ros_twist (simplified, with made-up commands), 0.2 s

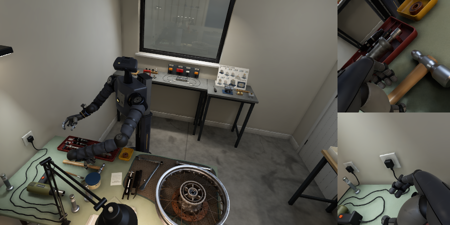R 548 -23 202, 61 61 -50, 71 -71 0, 43, tips 15 17 124, 23 76 125, 6 76 125, -10 40 66, -22 39 59. L 501 255 25, 0 0 -100, 86 51 0, 44, tips 15 -17 125, 21 -76 125, 4 -76 125, -12 -77 122, -28 -79 109. Base. Camera 725 1283 1157, -57 -62 -54, -78 62 11

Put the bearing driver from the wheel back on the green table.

right_twist: {linear: {x: 0.000, y: 0.000, z: 0.000}, angular: {x: 0.00, y: 0.00, z: 0.00}}
right_gripper: {position: 0.043}
right_thumb: {thumb_x: 0.000, thumb_y: 0.000, thumb_z: 0.000}
right_index: {index_x: 0.000, index_y: 0.000, index_z: 0.000}
right_middle: {middle_x: 0.000, middle_y: 0.000, middle_z: 0.000}
right_ring: {ring_x: 0.000, ring_y: 0.000, ring_z: 0.000}
right_little: {little_x: 0.000, little_y: 0.000, little_z: 0.000}
left_twist: {linear: {x: 0.000, y: 0.001, z: 0.107}, angular: {x: 0.00, y: 0.00, z: 0.00}}
left_gripper: {position: 0.044}
left_thumb: {thumb_x: 0.000, thumb_y: 0.000, thumb_z: 0.000}
left_index: {index_x: 0.000, index_y: 0.000, index_z: 0.000}
left_middle: {middle_x: 0.000, middle_y: 0.000, middle_z: 0.000}
left_ring: {ring_x: 0.000, ring_y: 0.000, ring_z: 0.000}
left_little: {little_x: 0.000, little_y: 0.000, little_z: 0.000}
cmd_vel: {linear: {x: 0.000, y: 0.000}, angular: {z: 0.00}}
